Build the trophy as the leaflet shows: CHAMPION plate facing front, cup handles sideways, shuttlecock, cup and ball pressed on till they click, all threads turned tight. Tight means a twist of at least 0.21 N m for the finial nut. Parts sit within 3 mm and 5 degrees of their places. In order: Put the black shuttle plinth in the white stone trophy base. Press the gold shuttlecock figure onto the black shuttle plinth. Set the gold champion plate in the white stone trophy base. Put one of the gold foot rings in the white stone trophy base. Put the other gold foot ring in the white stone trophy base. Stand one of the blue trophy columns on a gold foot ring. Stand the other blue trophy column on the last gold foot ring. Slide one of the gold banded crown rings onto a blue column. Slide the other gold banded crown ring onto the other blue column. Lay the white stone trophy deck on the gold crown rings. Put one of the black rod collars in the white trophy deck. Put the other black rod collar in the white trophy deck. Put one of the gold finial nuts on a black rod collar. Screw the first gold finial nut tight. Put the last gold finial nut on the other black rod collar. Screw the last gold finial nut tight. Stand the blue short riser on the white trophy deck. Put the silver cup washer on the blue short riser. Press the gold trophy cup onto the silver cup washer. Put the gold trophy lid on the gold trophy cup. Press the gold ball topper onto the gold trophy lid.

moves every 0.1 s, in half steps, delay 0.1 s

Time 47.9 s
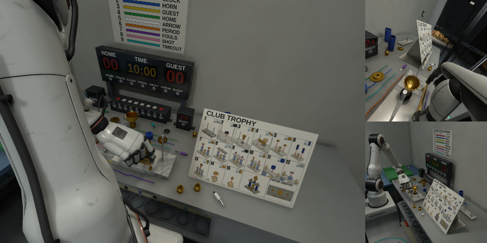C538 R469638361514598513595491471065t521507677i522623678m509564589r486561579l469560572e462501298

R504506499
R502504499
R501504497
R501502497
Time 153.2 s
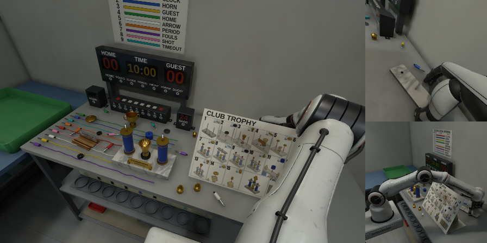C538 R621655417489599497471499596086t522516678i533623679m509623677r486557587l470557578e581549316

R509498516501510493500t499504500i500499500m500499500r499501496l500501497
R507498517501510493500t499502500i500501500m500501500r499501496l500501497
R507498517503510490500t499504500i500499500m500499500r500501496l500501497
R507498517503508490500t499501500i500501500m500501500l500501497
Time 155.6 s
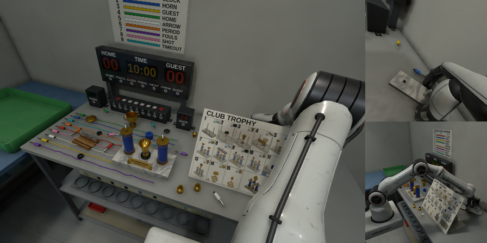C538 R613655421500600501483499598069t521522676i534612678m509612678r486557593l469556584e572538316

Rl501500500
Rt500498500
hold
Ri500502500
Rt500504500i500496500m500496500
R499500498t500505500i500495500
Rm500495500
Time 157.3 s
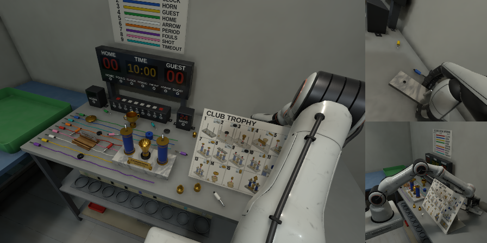C538 R613655421499600500483499598052t521528677i534602678m509602678r486557593l470556584e572538316

R499494498t503531492i498483496m499484495r500500496l501501496
R499474498r500500496l501501496
R499446498r500501496
R497418499501502497500r500501496l500501497
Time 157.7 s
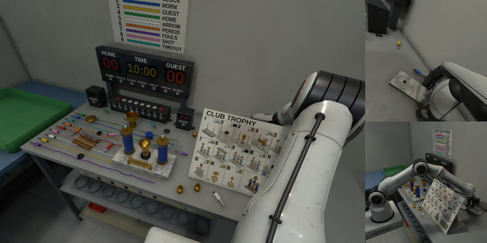C538 R613654420499600500482500598050t521530676i533601678m509601677r486557587l470557579e572537316

R493402499500506500500r500501496l500501497
R488392496498506501500
R482390492498506501500r500501496l500501497
R472390490500508500500
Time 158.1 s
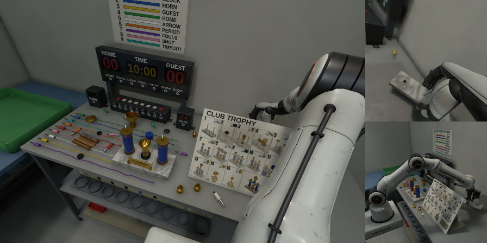C538 R611634420500600501486499599050t521530676i533601678m509601677r486558583l470558575e567527311

R462392487500508500500
R453396485498506501500r499502499l500501499
R442402480498506501500
R435410477498506501500
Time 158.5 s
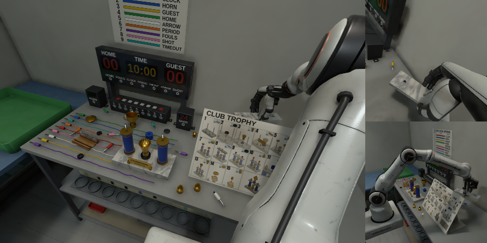C538 R604612418500600501491499600050t521530676i533601678m509601677r486559580l469559573e558515302

R427416475498508501500
R418422473498508501500
R413432471498506501500
R410438469498506501500
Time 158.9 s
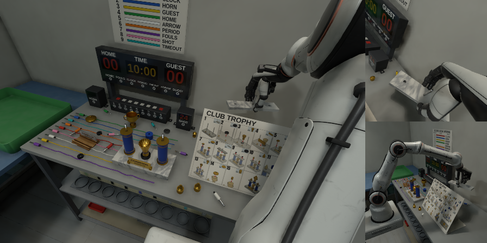C538 R588595413500600501497499600050t521530676i533601678m509601677r486560580l469560572e547505291

R409446468498506501500
R402452466498506501500
R402460466498506501500
R400464467498506501500
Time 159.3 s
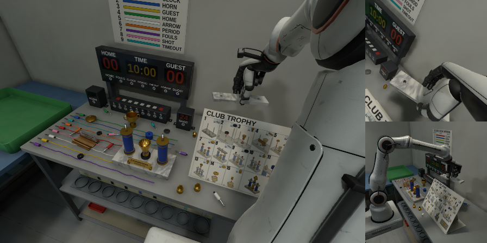C538 R568584406500600501503499600050t521530676i533601678m509601677r486560580l469560572e536498277

R400470465496506501500
R398474466497506503500
R395478465499508503500
R394480463500508500500t501531492r500501499
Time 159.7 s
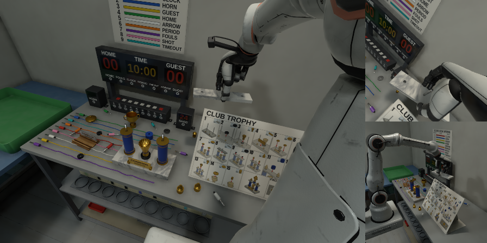C538 R546578399500600500508500600050t521530676i533601678m509601677r486560580l469560572e529495265

R397484464498506501500
R397486464499506503500
R397490464499506503500
R399494463498506501500
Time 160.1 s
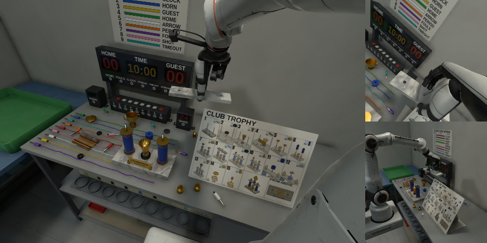C538 R522575391500600501514499599050t520530676i533601678m509601677r486561579l469560572e527494255

R398496466498506501500
R398502466499506503500
R397510464499506503500
R401520464497506503500
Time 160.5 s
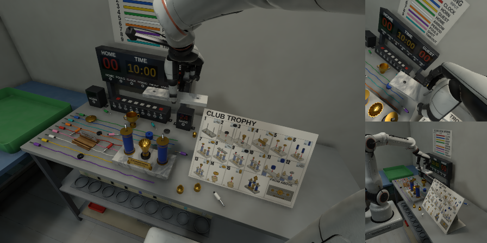C538 R499576384500600501520499598050t520530676i533601678m509601677r486561579l469560572e528494252

R407536467497506503500
R420554472499506503500
R439568477499506503500
R464570485499504503500
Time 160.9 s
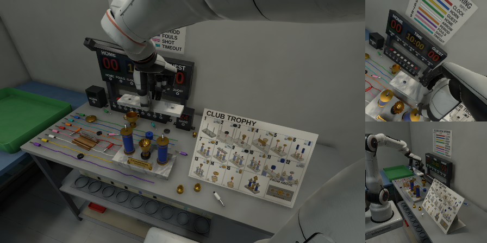C538 R479584377500600500525500597050t520530676i533601678m509601677r486561579l469560572e526494257

R484566492499502503500
R496554495
R501536497
R504514499
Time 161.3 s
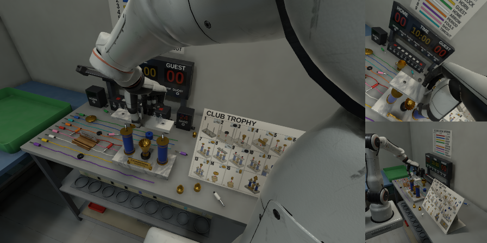C538 R473599375499600500528500596050t520530676i533601678m509601677r486561579l469560572e522495262

hold
R501494497500502500500t503531492
hold
hold
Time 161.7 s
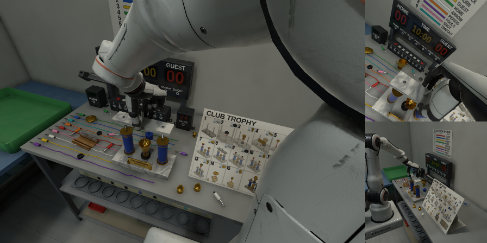C538 R473601375499600500528501596050t520530676i533601678m509601677r486561579l469560572e522495263

R504504499
R504514499
R504516499
R502512499
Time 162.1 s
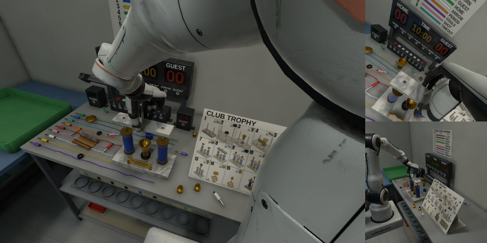C538 R473603375499600500528501596050t520530676i533601678m509601677r486561579l469560572e521495264

R501508497
R501506497
R501506497
R502506499
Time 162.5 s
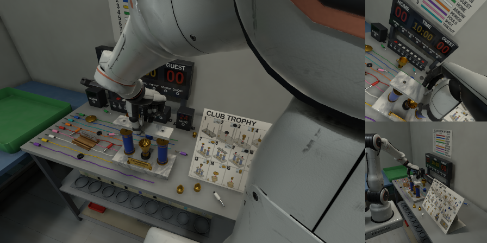C538 R473606375499600500528501596050t520530676i533601678m509601677r486561579l469560572e520495265

R502504499
hold
hold
hold
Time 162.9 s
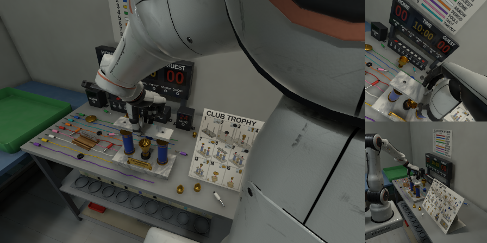C538 R473608375499600500528501596050t520530676i533601678m509601677r486561579l469560572e520495266

hold
R503494497
R505494496
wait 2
R502496499
hold
R502498499
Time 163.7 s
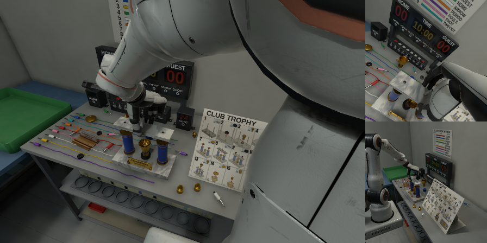C538 R474608375499600500528501596050t520530676i533601678m509601677r486561579l469560572e520495265

R501506497
R501514497498500501500
R501522497
R502524499
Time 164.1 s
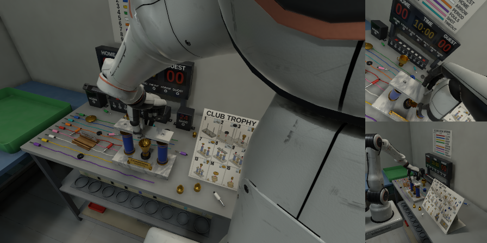C538 R474611375499600499528502596050t520530676i533601678m509601677r486561579l469560572e519495266

R502522499t504531492
R501516497
R503508497
hold
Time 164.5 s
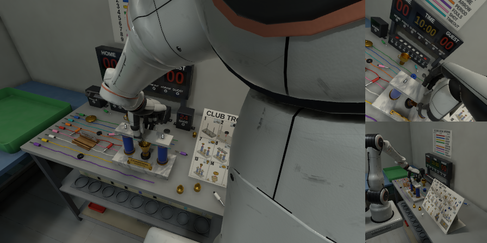C538 R474616375498600499528501596050t521530676i533601678m509601677r486561579l469560572e518496269

hold
R501502497t502524495i499488498m500489497
R501500497t501508499i500496499m500496499
Rt500499500i500501500m500501500
R501498497t500499500i500501500m500501500
Rt500498500i500502500m500502500
R504496499t500498500i500502500m500502500
R504480499t500495500i500506500m500506500r500499502l500499502
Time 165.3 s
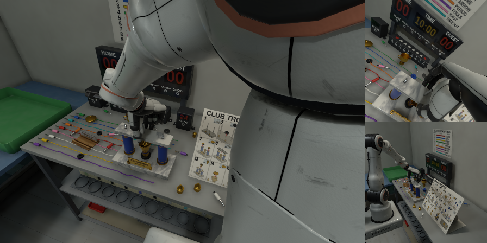C538 R474616375499600499528501596055t521527676i534603678m509603678r486561579l469560572e518496269

R502462499t500493500i500509500m500509500
R502446499i500507500r500497509l501497507
R502440499r500498506l501498504
R502442499t500499500l501498507
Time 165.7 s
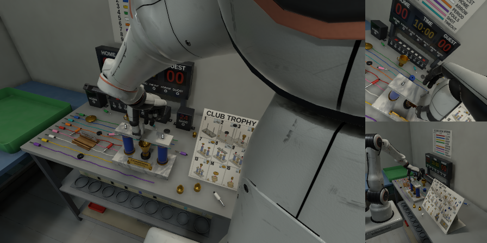C538 R474609375498600499529501596069t521521677i534612678m509612678r486559583l469558575e520495266

R501450497r500500503l501499506
R501470497l501499506
Rr500500503l501500503
Rr500500503
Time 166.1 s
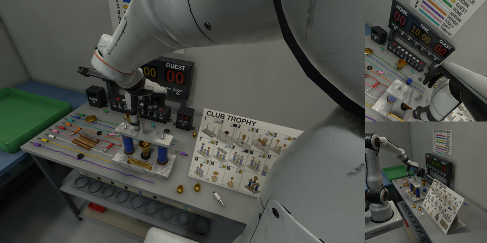C538 R474599375498600499528501596071t521520676i534612678m509613678r486558589l470556583e522495262

Rr500500503
Rr500500503
hold
R503498501
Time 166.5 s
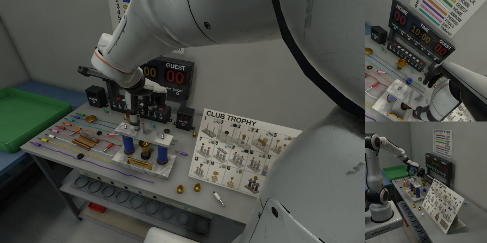C538 R474599375498600499528502596071t521520676i534612678m509613678r486558593l470556584e522495262

hold
hold
Rr500499500
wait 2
B499503500
B498510500
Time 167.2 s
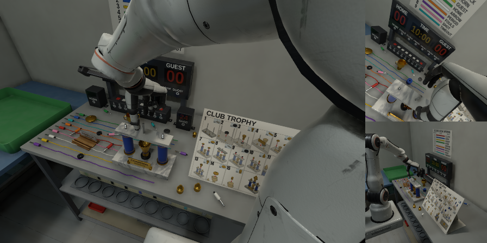C538 R474599375498600499528502596071t521520676i534612678m509613678r486557593l470556584e522495262

B496520500
B494531500
B491540500
B489548501
